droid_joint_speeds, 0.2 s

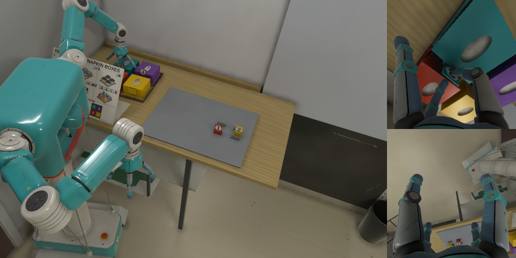R joints 89 69 -60 108 -72 103 143, 416 -260 1137, 0 0 -100, -15 99 0, 126, tips 0 -73 124, 73 0 123, 0 73 123, -72 0 123. L joints 50 126 -103 97 -55 48 37, 141 700 921, -2 -3 -100, 27 96 -4, 22, tips 0 18 123, 91 0 113, 0 -18 123, -93 0 111. Torso joints 467. Base. Camera 592 -897 2023, 1 71 -70, 99 7 9

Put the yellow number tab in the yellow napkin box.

[0.00, 0.00, 0.00, 0.00, 0.00, 0.00, 0.00, 0.00, 0.000, 0.000, 0.000, 0.000, 0.000, 0.000, 0.000, 0.000, 0.000, 0.000, 0.000, 0.000, 0.00, 0.00, 0.00, 0.00, 0.00, 0.00, 0.00, 0.82, 0.000, 0.000, 0.000, 0.000, 0.000, 0.000, 0.000, 0.000, 0.000, -0.013, 0.000, -0.010, 0.000, 0.000, 0.000, 0.00]
